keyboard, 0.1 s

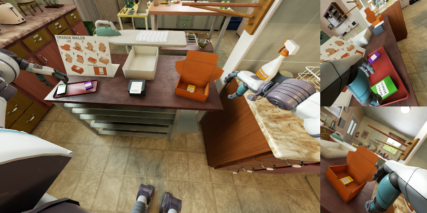R 389 431 430, -10 92 38, -3 -38 92, 74, tips 22 10 153, 29 106 155, 6 105 155. L -761 553 601, -2 100 7, -93 0 -36, 74, tips 21 -11 154, 30 -105 155, 5 -105 154. Base. Head 18 55. Camera 622, 0 82 58, 100 0 0

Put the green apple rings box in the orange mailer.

L> f9 s5 x1
